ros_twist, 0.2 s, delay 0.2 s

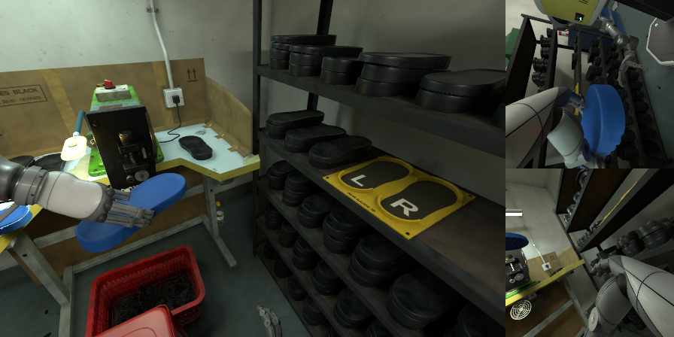R 399 24 624, 70 68 -21, 70 -60 39, 104, tips 8 -21 127, 25 123 128, 7 124 129, -11 124 125. L 508 267 939, 64 -29 -71, 36 93 -6, 85, tips 10 -1 134, 28 -100 136, 9 -103 136, -11 -46 60. Base. Head 0 32. Camera 142 2 1279, 85 0 -53, 0 -100 0

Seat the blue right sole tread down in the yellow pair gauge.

right_twist: {linear: {x: 0.000, y: 0.000, z: 0.000}, angular: {x: 0.00, y: 0.00, z: 0.00}}
right_gripper: {position: 0.104}
right_thumb: {thumb_x: 0.000, thumb_y: 0.000, thumb_z: 0.000}
right_index: {index_x: 0.000, index_y: 0.000, index_z: 0.000}
right_middle: {middle_x: 0.000, middle_y: 0.000, middle_z: 0.000}
right_ring: {ring_x: 0.000, ring_y: 0.000, ring_z: 0.000}
left_twist: {linear: {x: 0.000, y: 0.000, z: 0.000}, angular: {x: 0.00, y: 0.00, z: 0.00}}
left_gripper: {position: 0.070}
left_thumb: {thumb_x: 0.000, thumb_y: 0.000, thumb_z: 0.000}
left_index: {index_x: 0.000, index_y: 0.000, index_z: 0.000}
left_middle: {middle_x: 0.000, middle_y: 0.000, middle_z: 0.000}
left_ring: {ring_x: 0.000, ring_y: 0.000, ring_z: 0.000}
cmd_vel: {linear: {x: 0.000, y: 0.000}, angular: {z: -0.58}}
head: {pan: 0.00, tilt: 0.00}
